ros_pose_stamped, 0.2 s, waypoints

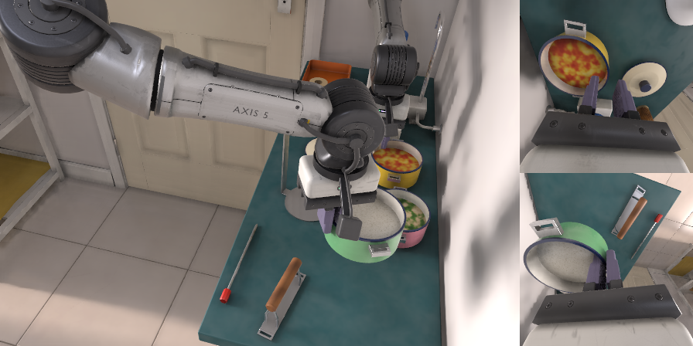R 486 -310 203, 0 0 -100, -70 -71 0, 6. L 414 45 94, 0 0 -100, -94 -33 0, 26. Base. Camera 653 -719 681, -43 60 -67, 81 59 1
right_pose: {position: {x: 0.4858, y: -0.3096, z: 0.2032}, orientation: {x: 0.925, y: -0.380, z: 0.000, w: 0.002}}
right_gripper: {position: 0.0059}
left_pose: {position: {x: 0.4137, y: 0.0449, z: 0.0939}, orientation: {x: 0.816, y: -0.578, z: 0.001, w: 0.001}}
left_gripper: {position: 0.0258}
base: {forward: 0.0000, left: 0.0000, turn_left: 0.000}

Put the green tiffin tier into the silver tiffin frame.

right_pose: {position: {x: 0.4398, y: -0.2613, z: 0.2551}, orientation: {x: 0.973, y: -0.231, z: -0.002, w: 0.001}}
right_gripper: {position: 0.0000}
left_pose: {position: {x: 0.4136, y: 0.0447, z: 0.0941}, orientation: {x: 0.816, y: -0.578, z: 0.001, w: 0.001}}
base: {forward: -0.0004, left: -0.0002, turn_left: 0.000}
